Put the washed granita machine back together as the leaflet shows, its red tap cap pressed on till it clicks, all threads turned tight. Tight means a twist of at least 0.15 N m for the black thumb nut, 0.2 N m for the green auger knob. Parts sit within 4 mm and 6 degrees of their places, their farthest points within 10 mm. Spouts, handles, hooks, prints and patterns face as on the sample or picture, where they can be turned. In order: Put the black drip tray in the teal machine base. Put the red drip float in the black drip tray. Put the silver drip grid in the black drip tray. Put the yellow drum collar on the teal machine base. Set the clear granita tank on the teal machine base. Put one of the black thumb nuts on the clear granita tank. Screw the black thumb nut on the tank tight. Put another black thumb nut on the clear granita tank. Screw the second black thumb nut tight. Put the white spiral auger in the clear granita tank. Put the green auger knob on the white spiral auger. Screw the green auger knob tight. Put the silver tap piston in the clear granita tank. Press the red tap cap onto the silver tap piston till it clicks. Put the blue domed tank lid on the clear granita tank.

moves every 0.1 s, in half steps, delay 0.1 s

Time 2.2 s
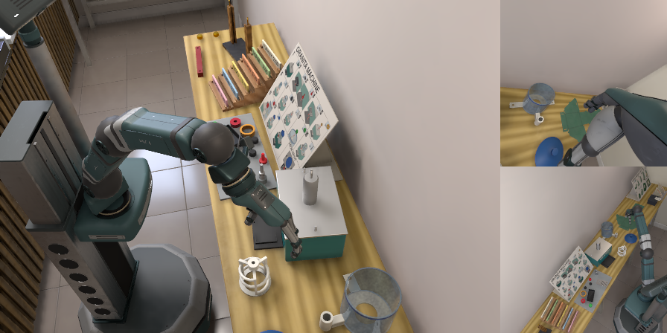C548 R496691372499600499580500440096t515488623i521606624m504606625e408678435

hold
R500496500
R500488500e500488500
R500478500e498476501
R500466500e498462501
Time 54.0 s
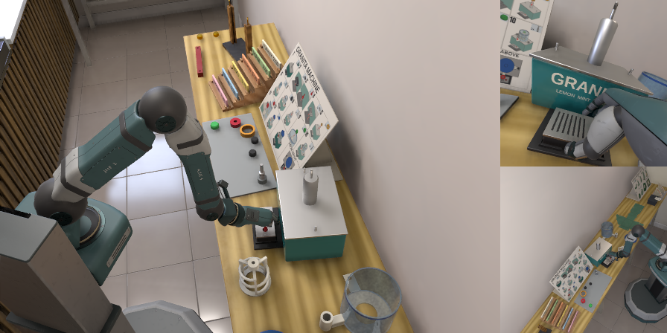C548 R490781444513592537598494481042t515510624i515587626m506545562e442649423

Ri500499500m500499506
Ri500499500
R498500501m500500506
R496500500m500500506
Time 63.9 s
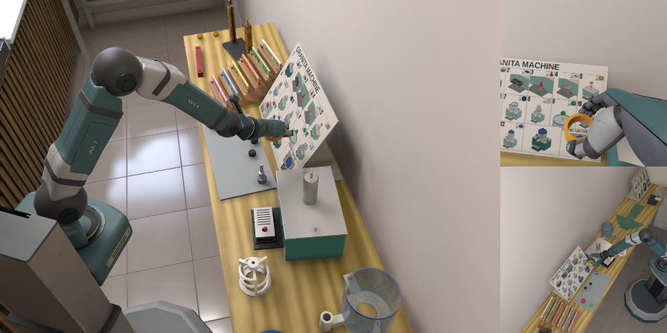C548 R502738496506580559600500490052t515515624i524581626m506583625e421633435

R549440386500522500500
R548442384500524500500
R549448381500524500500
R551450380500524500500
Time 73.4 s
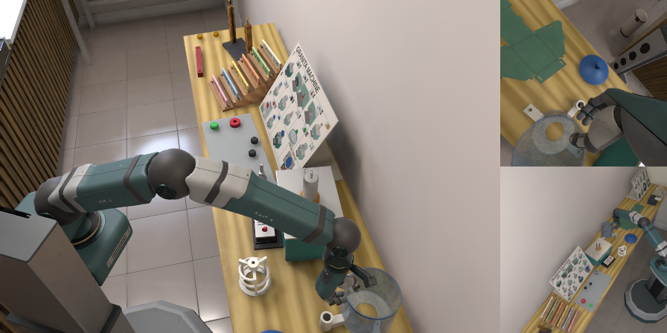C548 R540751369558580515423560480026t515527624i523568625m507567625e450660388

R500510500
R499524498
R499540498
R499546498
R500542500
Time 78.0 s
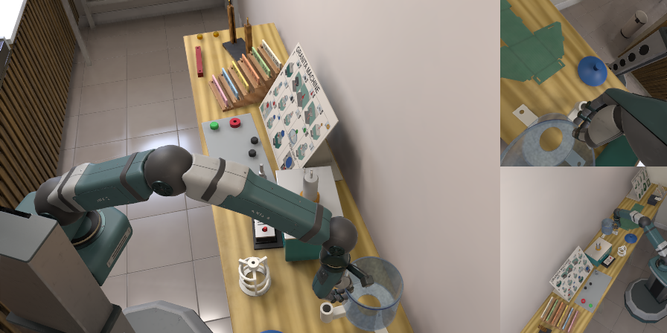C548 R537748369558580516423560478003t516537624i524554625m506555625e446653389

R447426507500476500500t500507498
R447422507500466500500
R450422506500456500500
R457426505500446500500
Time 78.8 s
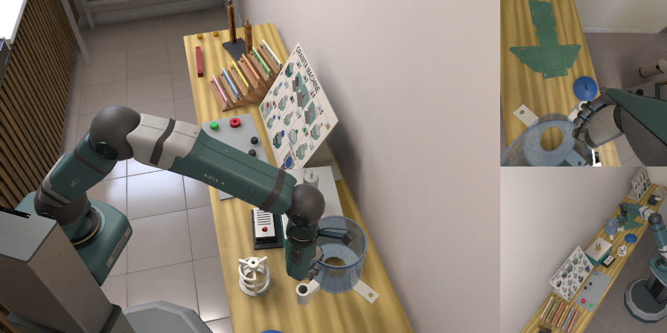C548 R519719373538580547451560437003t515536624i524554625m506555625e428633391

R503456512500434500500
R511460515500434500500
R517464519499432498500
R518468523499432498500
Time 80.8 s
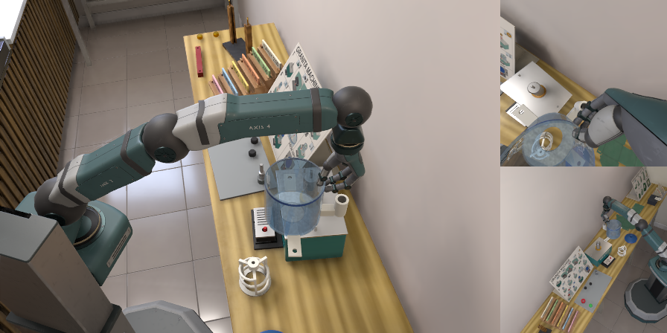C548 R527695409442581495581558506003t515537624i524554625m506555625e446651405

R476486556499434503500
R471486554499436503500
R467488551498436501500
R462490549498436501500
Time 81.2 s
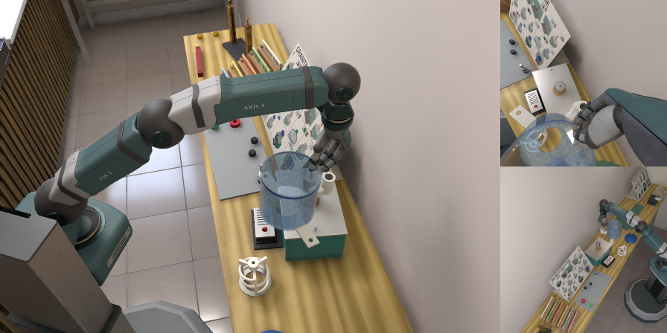C548 R523692420450581469569559542003t514537623i523553625m507555624e443647412

R459488546498436501500
R457490542498436501500
R456490538498436501500
R454490535498436501500
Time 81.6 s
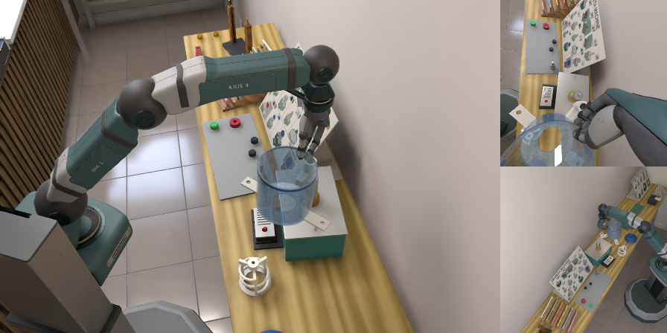C548 R516691428470581449543559568003t514536623i523553624m507555624e434638416

R454490530498436501500
R453492527498436501500
R451492523498436501500
R451492519498436501500
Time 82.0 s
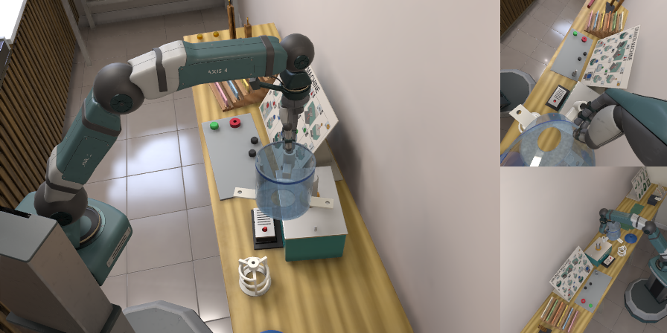C548 R507689435497580441509559580003t514536623i523553624m507555624e424630418

R452492516498436501500t501507499m499495498
R455494512498434501500
R460496508498438501500
R474496505498462501500
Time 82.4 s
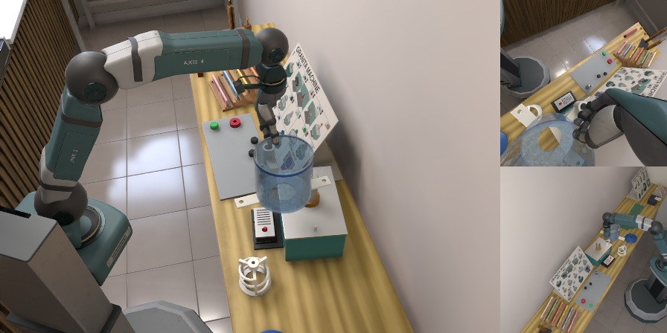C548 R499688438524580445472560575004t514536624i523553625m506555625e414623418

R490496502500486500500
hold
hold
hold
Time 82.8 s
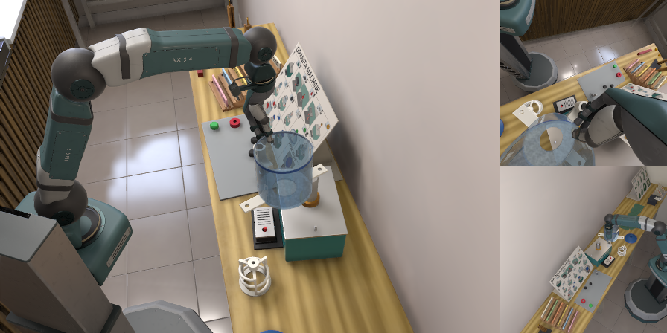C548 R496688439534580450459561568004t515536624i523553625m506555625e410621417

R500498500498500501500
R494498501498486501500
R479498502498460501500
R470496502499442498500
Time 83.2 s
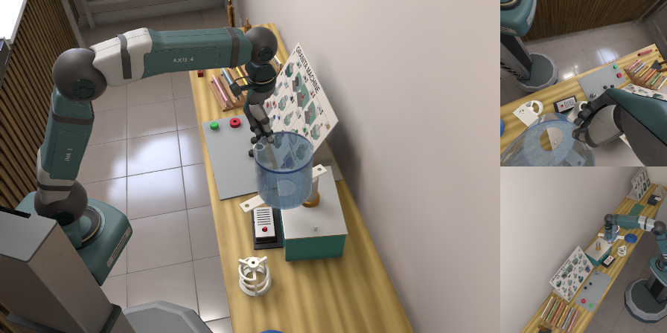C548 R496688439535580450456560567004t515536624i523553625m506555625e410621417

R472498501499434498500
R483500501497432499500
R492502501497432499500
R505504502497434499500
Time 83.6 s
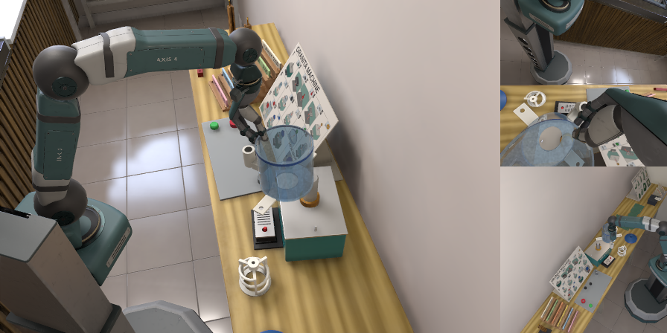C548 R491688440553579470432561541004t515536624i523553625m506555625e403618415

R519510505497434499500
R542516512497440499500
R565522520497452499500
R564532518499468498500t500508497i499497499
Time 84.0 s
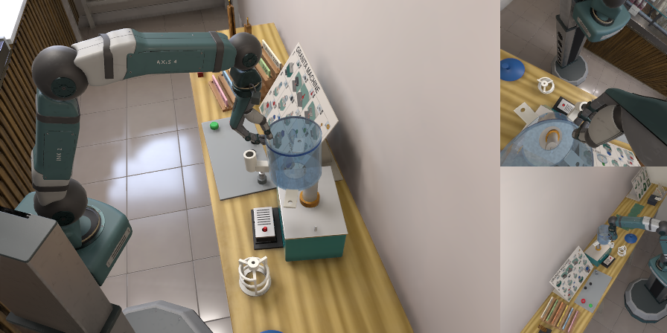C548 R496690442561579496421561506004t515536624i523553625m506555625e404619415

R542548512
R517550504
R502536499
R497520499499500498500
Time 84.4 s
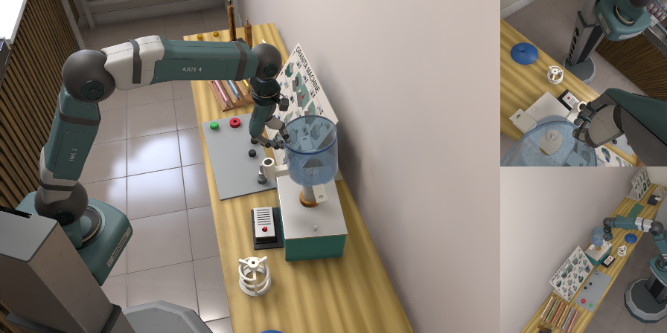C548 R505700446561579505421561494003t515536624i523553625m506555625e414624419

hold
hold
hold
hold
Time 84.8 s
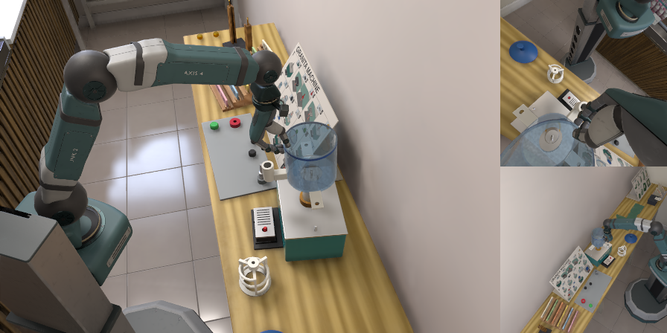C548 R505702446561579505421561494003t515536624i523553625m506555625e414624419

hold
R500506500
R500516500501498497500
R497534499501492497500
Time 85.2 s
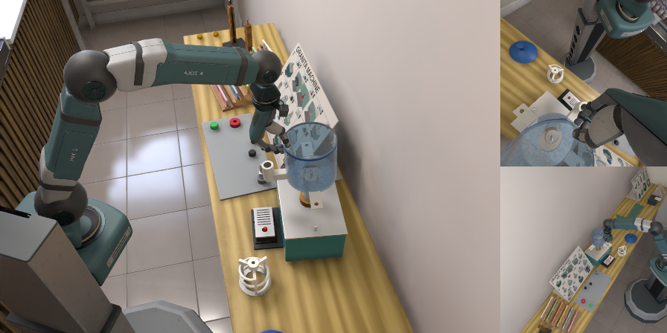C548 R505703446561579505421561494003t515536624i523553625m506555625e414624419

R496546500499490498500
R496554500499492498500
R498556501
R499554498
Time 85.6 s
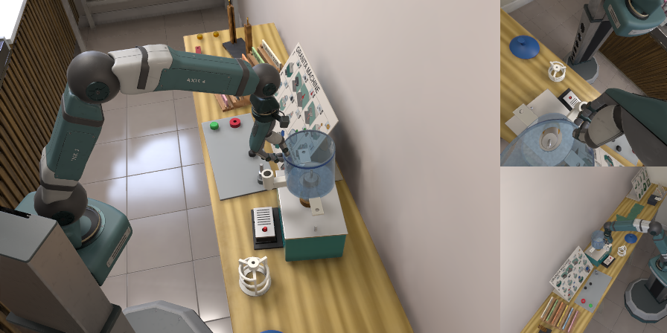C548 R505712446561579509422562490003t515536624i523553625m506555625e416625419

R499550498
R499536498
R498526501
R498514501
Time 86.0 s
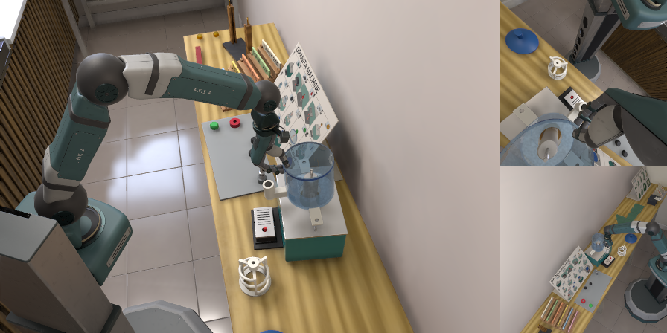C548 R505722446561579509422562490003t515536624i523553625m506555625e419627420

hold
R499500498
hold
hold
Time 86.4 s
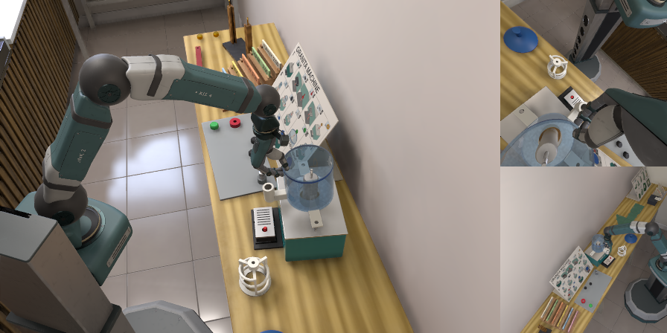C548 R505725446561579509422562490003t515536624i523553625m506555625e419627421

hold
hold
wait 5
Rt499507498i500497499
hold
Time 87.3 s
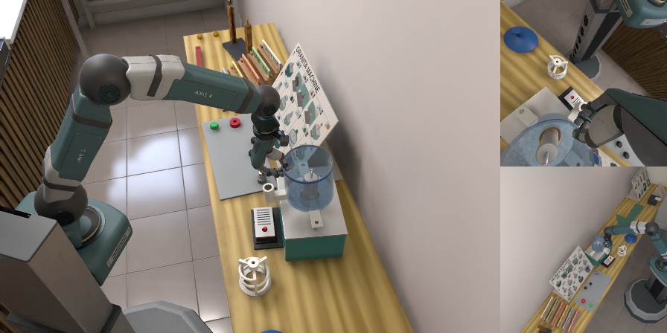C548 R505725446561579509422562490003t515536624i523553625m506555625e419627421

hold
hold
hold
R500500500500502500500
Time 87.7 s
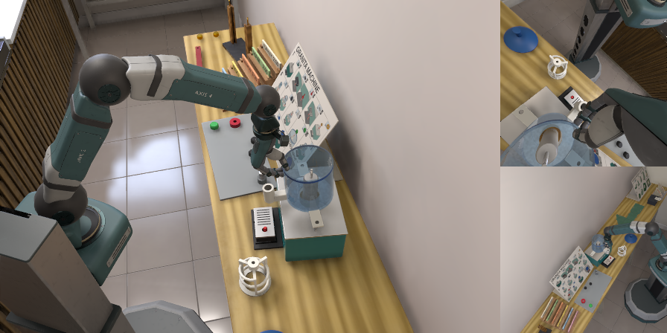C548 R505725446561579509422562490003t514536624i523553625m506555625e419627421

R500502500500504500500
hold
R497500499501502497500
hold
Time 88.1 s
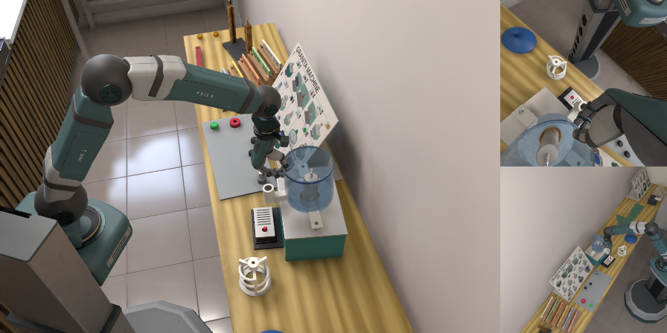C548 R505725446561579508422561491003t514536624i523553625m506555625e420627421

hold
R500498500
hold
hold
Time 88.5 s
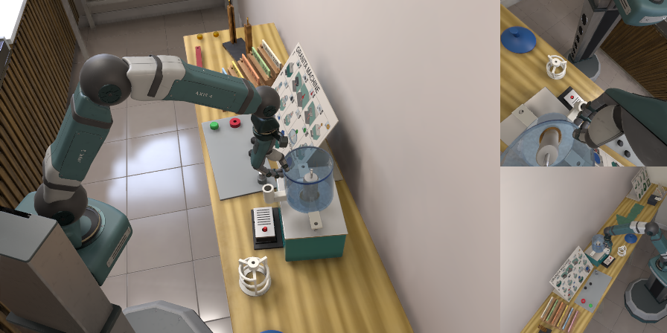C548 R505725446561579507422562491003t514536624i523553625m506555625e420627421

hold
hold
hold
hold
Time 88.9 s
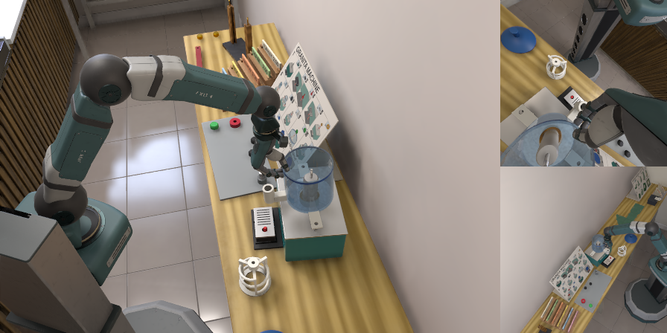C548 R505725446561579507422562491003t514536624i523553625m506555625e420627421

hold
hold
hold
R500496500500502500500
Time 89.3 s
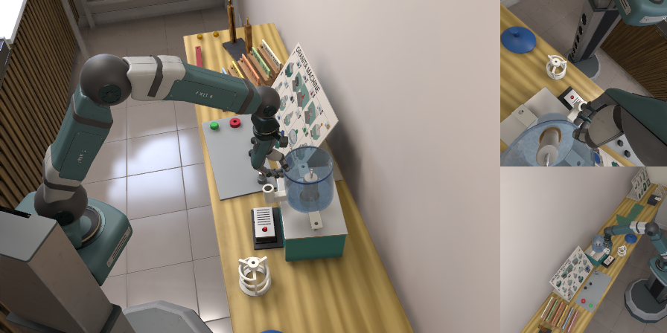C548 R505725446561579507422562491003t514536624i523553625m506555625e420627421

hold
R501496502
hold
hold
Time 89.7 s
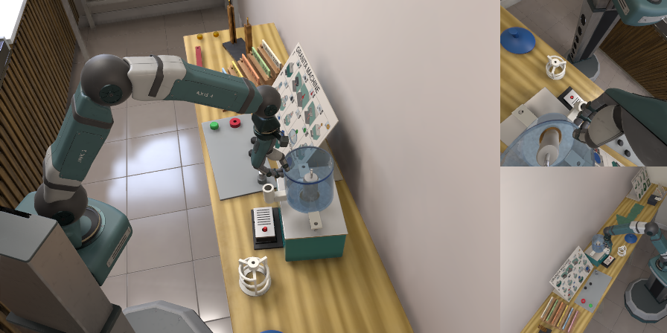C548 R505725446561579507421561492003t514536624i523553625m506555625e420628421

hold
hold
hold
hold
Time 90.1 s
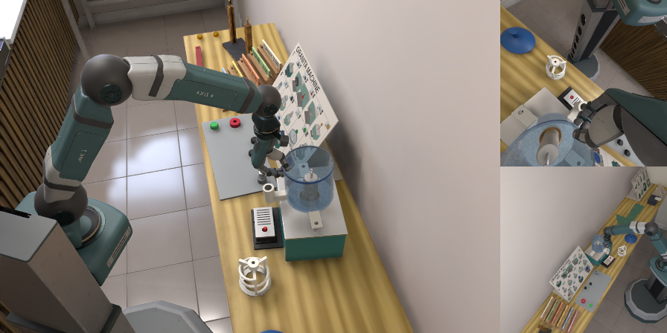C548 R505725446561579507421561492003t514536624i523553625m506555625e420628421

hold
hold
hold
hold
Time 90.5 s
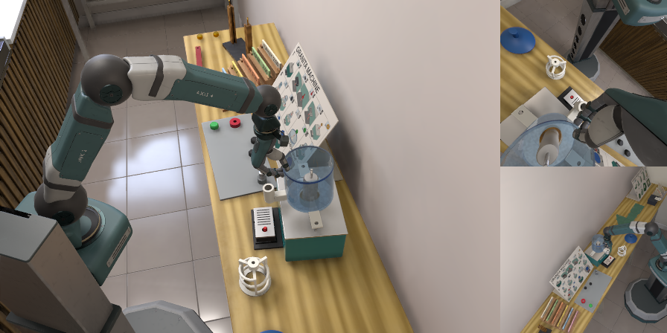C548 R505725446561579507421561492003t514536624i523553625m506555625e420628421

hold
R498496501501502497500
hold
R500496500499502498500
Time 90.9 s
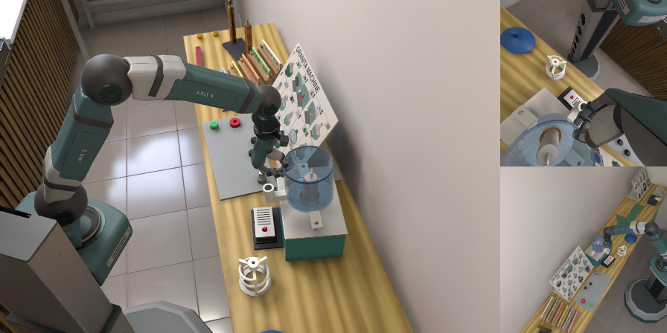C548 R505725446561579507422562492003t514536624i523553625m506555625e420628421

R500496500500502500500
R500498500t501508497
hold
hold
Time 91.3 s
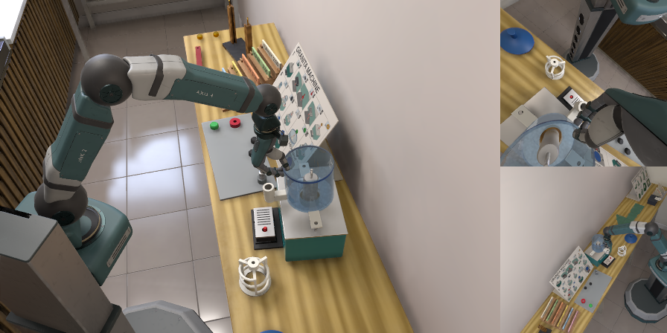C548 R505725446561579506421561493003t514536624i523553625m506555625e420628421

hold
hold
hold
hold
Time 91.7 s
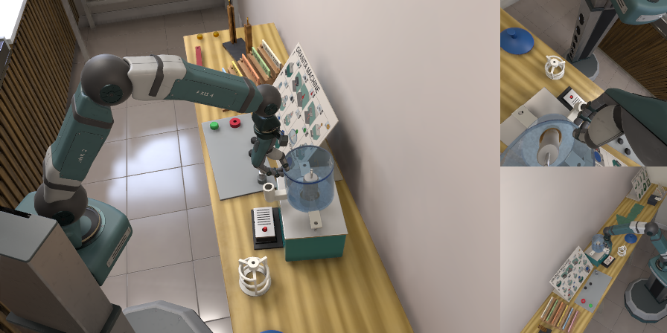C548 R505725446561579506421561493003t515537623i523553625m506555625e420628421

hold
hold
hold
hold
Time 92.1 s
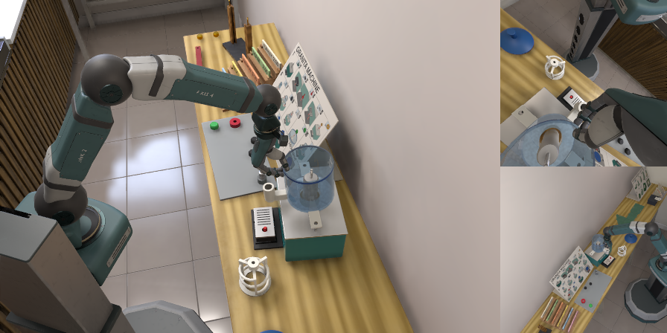C548 R505725446561579506421561493003t515537623i523553625m506555625e420628421

hold
R497500499
R497504499
R497506499
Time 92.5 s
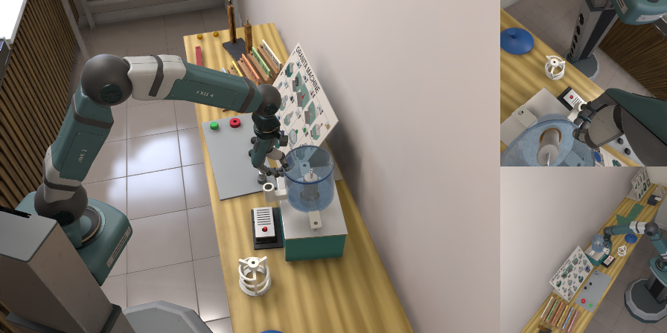C548 R505725446561579506421561493002t515537623i523553625m506555625e420628421

R497506499t500506498m500494497
R497506499
R500506500
R500506500
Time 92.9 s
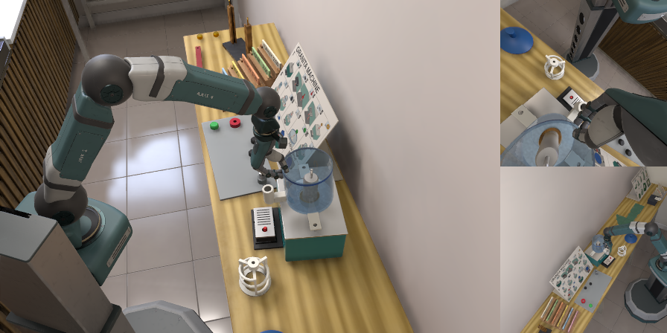C548 R504727446561579506421561493003t515536624i523553625m507554625e421628421

R500504500
R500504500
hold
hold
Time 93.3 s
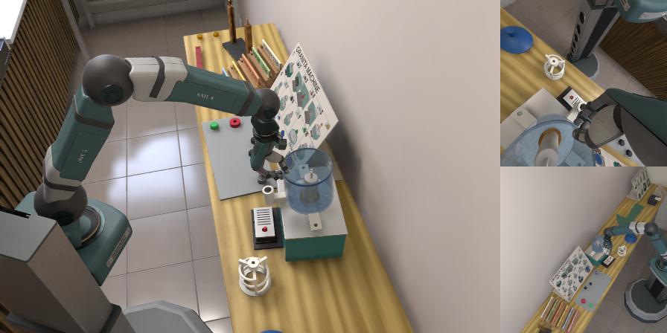C548 R504728446561579506421561493003t515536624i523552624m507554624e421628421

R502502499
hold
hold
hold
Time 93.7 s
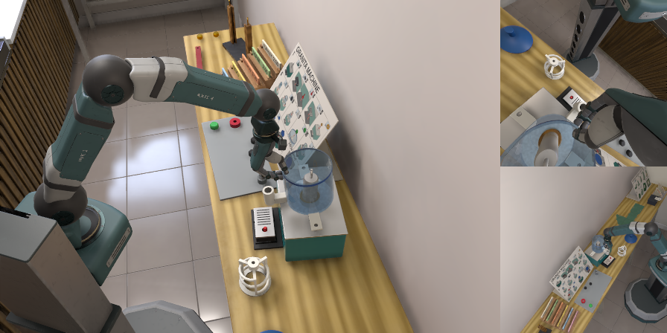C548 R504728446561579506421561493002t515536623i523552624m507554624e421628421

R500500500501502497500
R503500501501504497500
R503500501499504498500
R504498500500504500500
R508498499500504500500
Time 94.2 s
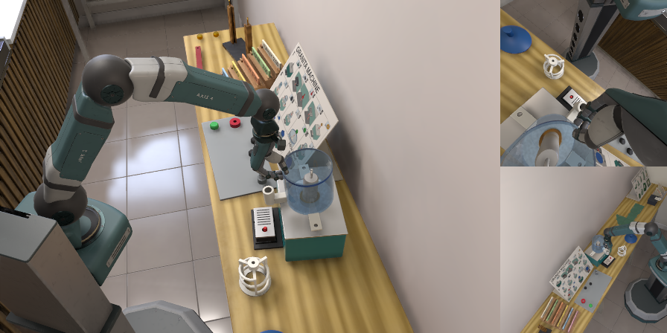C548 R504728446562578505422562495003t515536624i523552624m507554624e421628421

R510496498499504498500
R507496497499504498500t499508498m499496498
R506498498
R504498498
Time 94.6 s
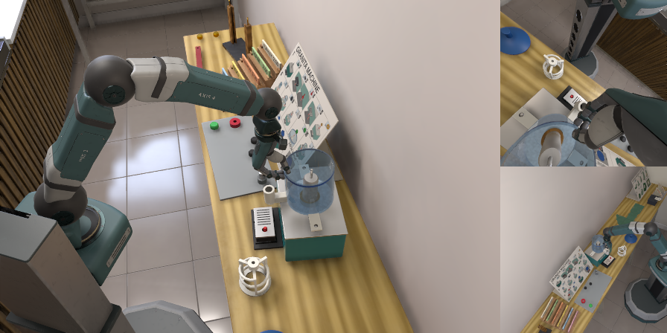C548 R506727446562579503421562497003t515535624i523552624m507554624e421629421

hold
hold
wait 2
R506498499
R509498501
